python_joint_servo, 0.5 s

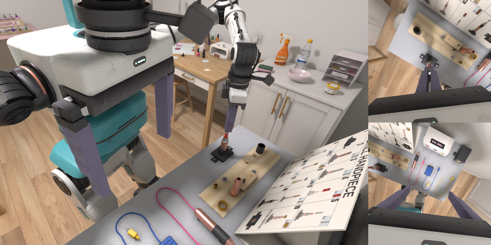R joints 147 40 -117 99 -47 98 -129, 388 -208 356, 0 0 -100, 0 -100 0, 128. L joints 121 47 -119 114 107 -77 86, 411 210 140, 0 0 -100, 43 -90 0, 7. Torso joints 329. Base. Camera 556 -362 588, -39 69 -61, 85 52 4
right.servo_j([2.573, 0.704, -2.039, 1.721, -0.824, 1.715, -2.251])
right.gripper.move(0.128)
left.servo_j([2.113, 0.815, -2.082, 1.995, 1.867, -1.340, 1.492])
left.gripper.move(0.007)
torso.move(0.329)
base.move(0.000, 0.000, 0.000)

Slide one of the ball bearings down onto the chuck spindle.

left.servo_j([2.115, 0.816, -2.079, 1.994, 1.871, -1.345, 1.491])
left.gripper.move(0.019)
